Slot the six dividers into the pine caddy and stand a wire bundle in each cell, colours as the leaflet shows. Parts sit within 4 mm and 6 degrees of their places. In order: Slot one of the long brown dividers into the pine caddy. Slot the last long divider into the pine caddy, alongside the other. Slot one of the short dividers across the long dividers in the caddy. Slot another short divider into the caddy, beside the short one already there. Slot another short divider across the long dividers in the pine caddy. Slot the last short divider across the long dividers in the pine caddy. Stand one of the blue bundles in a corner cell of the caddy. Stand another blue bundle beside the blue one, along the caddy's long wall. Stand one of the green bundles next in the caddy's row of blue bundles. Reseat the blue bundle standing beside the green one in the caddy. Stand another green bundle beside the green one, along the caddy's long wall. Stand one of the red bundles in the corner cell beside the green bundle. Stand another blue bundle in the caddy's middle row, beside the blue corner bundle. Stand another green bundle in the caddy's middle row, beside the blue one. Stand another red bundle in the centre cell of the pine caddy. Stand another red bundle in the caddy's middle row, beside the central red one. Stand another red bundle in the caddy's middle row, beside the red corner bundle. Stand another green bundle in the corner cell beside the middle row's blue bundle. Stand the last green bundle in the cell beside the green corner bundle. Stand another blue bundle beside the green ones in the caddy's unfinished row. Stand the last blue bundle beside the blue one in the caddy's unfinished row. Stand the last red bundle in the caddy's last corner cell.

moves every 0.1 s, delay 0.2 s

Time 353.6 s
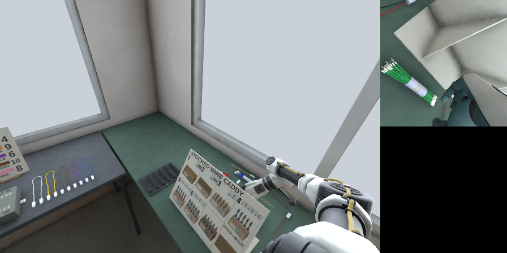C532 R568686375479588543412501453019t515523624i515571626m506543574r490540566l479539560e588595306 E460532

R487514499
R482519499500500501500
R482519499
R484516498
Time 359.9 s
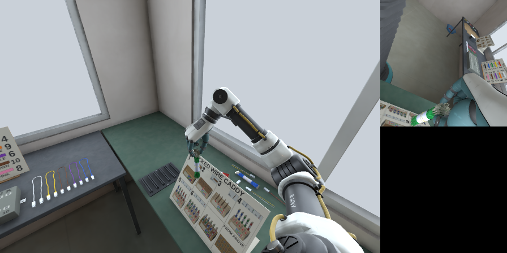C533 R504612367499600501412500453010t515528624i515563625m507545563r489543556l478542551e570592324 E460532

hold
hold
hold
hold
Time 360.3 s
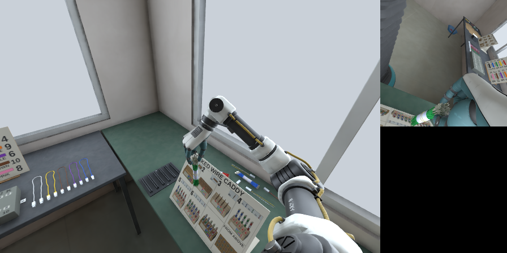C533 R504614365500600500412500453010t515528624i515563625m507545563r489543556l478542551e570594323 E460532

hold
hold
R500498500
hold
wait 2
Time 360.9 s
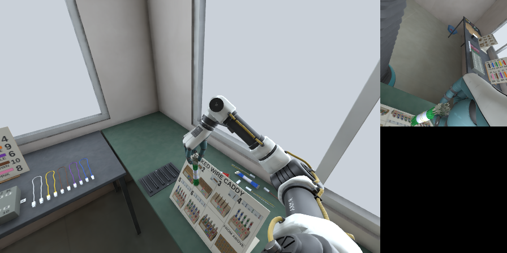C533 R504613366500600500412500453010t515528624i515563625m507545563r489543556l478542551e570594323 E460532

B498502497
B493507490
B486513479
B479521468
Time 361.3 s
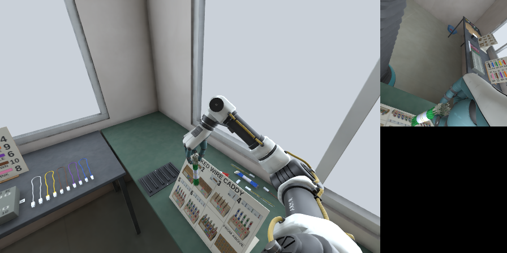C533 R504614365500600500412500453010t515528624i515563625m507545563r489543556l478542551e570594321 E460532

B473528458
B468533450
B464537444
B462540439
